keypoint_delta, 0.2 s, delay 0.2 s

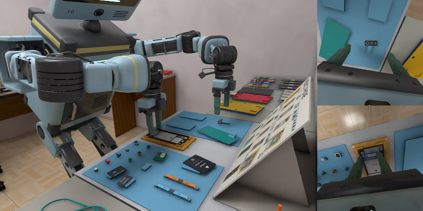R -29 309 697, 3 100 -2, 58 0 82, 39. L 244 276 792, 0 100 0, 58 0 82, 100. Base. Camera 1098, -2 31 95, 100 5 0

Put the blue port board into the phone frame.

R504505506498500509492499502 L500500500500501500500501500 B500500500
